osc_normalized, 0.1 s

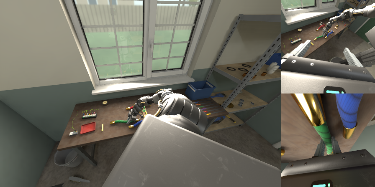R 456 -485 20, 39 37 -84, -62 78 6, 23. L 552 42 543, -23 -84 -49, -97 23 5, 110. Camera 91 -75 834, 36 -67 -64, -88 -48 0

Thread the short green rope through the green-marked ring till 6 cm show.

[0.008, 0.001, 0.055, -0.045, -0.022, -0.013, 0.99, 0.000, 0.000, 0.000, 0.000, 0.000, 0.000, -1.00]
